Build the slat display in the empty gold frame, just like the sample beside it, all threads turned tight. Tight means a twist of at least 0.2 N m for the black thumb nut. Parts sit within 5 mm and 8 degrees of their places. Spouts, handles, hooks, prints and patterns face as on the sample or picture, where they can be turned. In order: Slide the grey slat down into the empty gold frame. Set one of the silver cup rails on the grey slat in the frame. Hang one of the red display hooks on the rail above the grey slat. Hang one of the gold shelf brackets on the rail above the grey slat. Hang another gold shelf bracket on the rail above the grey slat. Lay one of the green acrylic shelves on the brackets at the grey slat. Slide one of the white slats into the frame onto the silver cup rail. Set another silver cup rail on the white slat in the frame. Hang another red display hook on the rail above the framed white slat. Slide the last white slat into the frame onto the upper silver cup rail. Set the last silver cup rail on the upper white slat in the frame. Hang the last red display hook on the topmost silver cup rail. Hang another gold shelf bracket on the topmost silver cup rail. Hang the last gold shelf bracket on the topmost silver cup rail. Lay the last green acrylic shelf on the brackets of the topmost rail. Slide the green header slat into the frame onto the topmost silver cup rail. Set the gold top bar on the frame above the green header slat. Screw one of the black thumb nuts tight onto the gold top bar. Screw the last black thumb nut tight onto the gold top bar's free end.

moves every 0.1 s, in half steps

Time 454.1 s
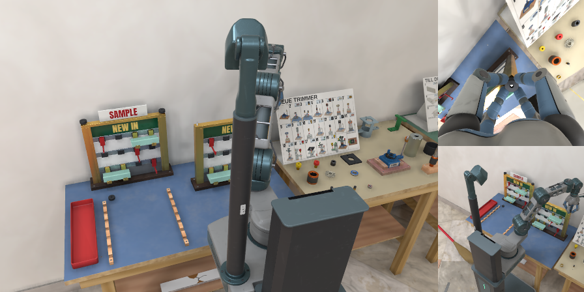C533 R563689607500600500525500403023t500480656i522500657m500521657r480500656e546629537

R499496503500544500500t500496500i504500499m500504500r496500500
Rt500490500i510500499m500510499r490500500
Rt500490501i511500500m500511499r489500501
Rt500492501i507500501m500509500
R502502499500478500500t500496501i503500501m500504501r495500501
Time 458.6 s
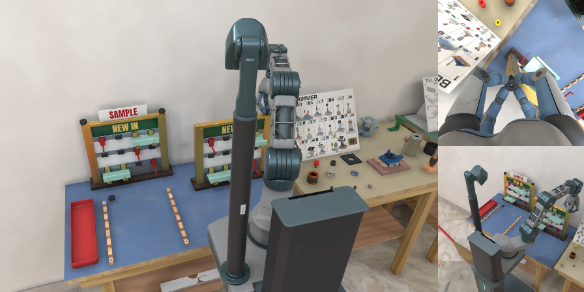C533 R563689608500600501401500486021t500480656i522500656m500520657r481500655e561627535

R497496499501614502500t500517490i471500482m500471482r525500484
R497496499501614502500t500519490i470500481m500470481r527500483
R497496499501612502500
R496496500500614500500t500518490
R496496500500614500500
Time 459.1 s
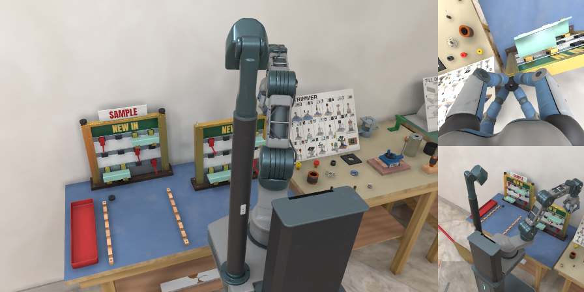C533 R563689607500600501437499578021t500480656i521500656m500520656r481500655e558626535

R498500501500496500500
hold
hold
R497500499500498500500
hold
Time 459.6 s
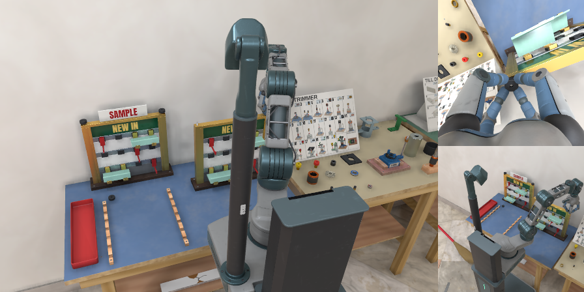C533 R563689607500600501437499577021t500480656i521500656m500520656r481500655e558626535

Rt500517491i473500484m501473483r524500485
Rt500508497i487500494m500487494r511500495
Rt500499500i501500500m500501500r499500500
Rt500497500i503500500m500503500r497500500
R498500501t500496500i504500500m500504500r496500500
Rt500490500i510500500m500511500r489500500
Rt500488501r487500501
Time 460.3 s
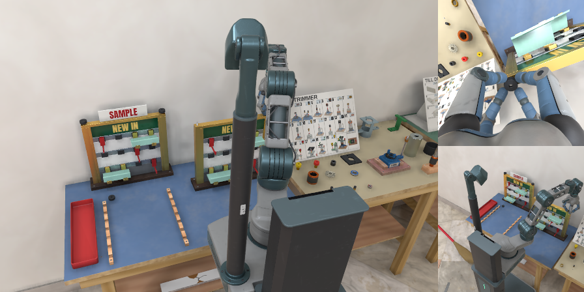C533 R563689608500600501436499577032t500475656i526500656m500525657r476500656e558626535

Rt500491501i507500501r490500501
Rt500497501r496500501
Rr499500501
hold
Ri501500500
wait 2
R499488498
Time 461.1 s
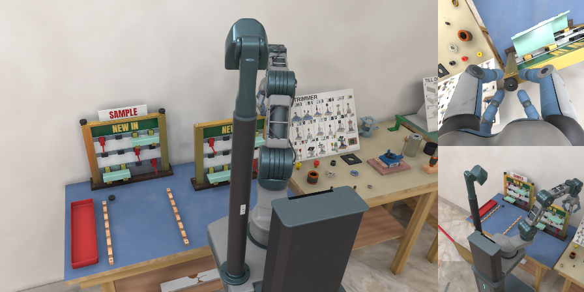C533 R563689608500600501436499576047t500467657i534500657m500533657r466500658e558626535

R497472499497500499500
R477464498
R449466494t500497500i502500500m500503500r497500500
R416468487500496500500t500485500i514500500m500515500r486500500
R392474478500494500500t500474500i526500500m500527500r474500500
